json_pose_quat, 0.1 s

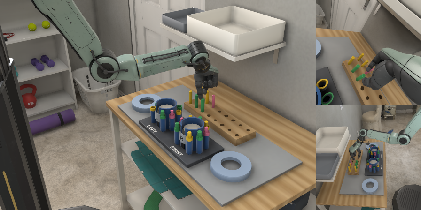R 652 155 138, -1 0 -100, 63 78 -1, 13, tips 19 34 148, 21 78 150, 8 52 88, -13 49 79. Base. Camera 259 -1115 857, 13 85 -51, 98 -17 -4
{"arm": {"position": [0.652, 0.155, 0.138], "rotation": [0.003, -0.334, -0.943, 0.002], "gripper": 0.013, "thumb": [0.019, 0.034, 0.148], "index": [0.021, 0.078, 0.150], "middle": [0.008, 0.052, 0.088], "ring": [-0.013, 0.049, 0.079]}, "base": [0.000, 0.000, 0.000]}

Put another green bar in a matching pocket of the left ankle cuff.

{"arm": {"position": [0.653, 0.158, 0.118], "rotation": [-0.001, -0.343, -0.939, -0.001], "gripper": 0.006, "thumb": [0.020, 0.039, 0.147], "index": [0.022, 0.070, 0.148], "middle": [0.008, 0.052, 0.087]}}
